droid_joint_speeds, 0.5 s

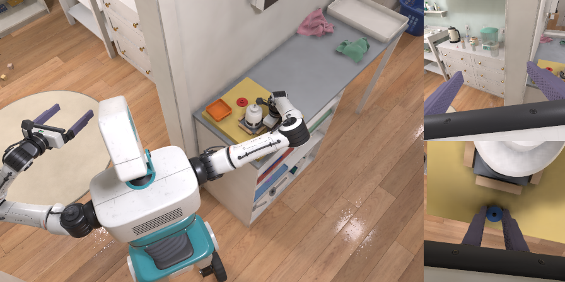R joints 32 121 -64 101 -67 60 -45, 223 -620 50, 0 0 -100, 43 -90 0, 31. L joints 84 59 -16 135 95 -80 -137, 373 133 477, 70 -65 -29, -66 -75 9, 128. Torso joints 364. Base. Camera -515 -32 1413, 51 -20 -84, -41 -91 -4

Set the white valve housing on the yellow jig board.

[0.00, 0.00, 0.00, 0.00, 0.00, 0.00, 0.00, 0.21, 0.00, 0.00, 0.00, 0.00, 0.00, 0.00, 0.00, 0.00, 0.000, 0.000, 0.000, 0.000]
